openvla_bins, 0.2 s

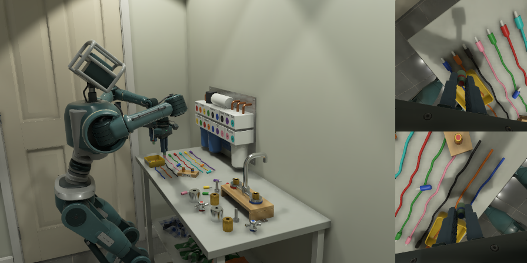R -174 95 1828, 3 97 23, -40 23 -89, 14. L -255 45 2027, 2 97 24, 91 7 -40, 14. Base. Camera 1444, -3 -97 -24

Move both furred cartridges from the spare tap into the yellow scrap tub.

128 128 128 128 128 128 0 128 128 128 128 128 128 0 128 133 128
